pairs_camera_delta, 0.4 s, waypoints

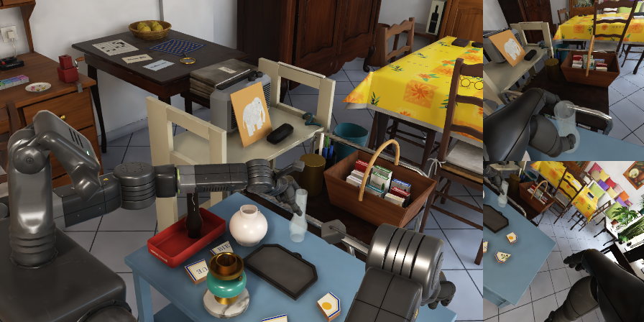R 235 233 704, -2 86 51, 65 -38 66, 96, tips 15 -12 123, 21 106 124, 4 106 125, -13 107 122, -28 104 102. L 164 130 1351, 50 78 39, -13 51 -85, 31, tips 15 -23 124, 24 -69 126, 6 -69 125, -10 -40 66, -21 -39 60. Base. Camera 919, 2 -86 -51

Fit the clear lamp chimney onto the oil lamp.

R: position x=+0 y=+0 z=+0 | L: position x=+0 y=+0 z=+0 grip=-16 thumb thumb_x=+0 thumb_y=-9 thumb_z=-2 index index_x=-1 index_y=+5 index_z=-1 middle middle_x=+0 middle_y=+4 middle_z=-1 ring ring_x=+0 ring_y=+0 ring_z=+0 little little_x=+0 little_y=-1 little_z=-2 | base forward=+0 left=+0 turn_left=+0.0
